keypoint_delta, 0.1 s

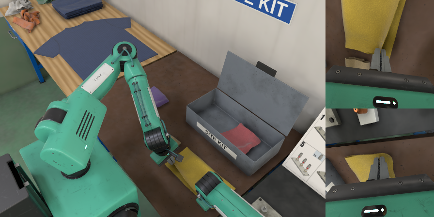R 176 986 468, 22 96 20, -76 29 -57, 2. L 17 985 651, 28 95 16, -74 32 -59, 2. Base. Camera 1012, -1 71 70, 100 2 0

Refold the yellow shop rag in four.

R500501498511496510488504492 L502500500484505488507497506 B500500500
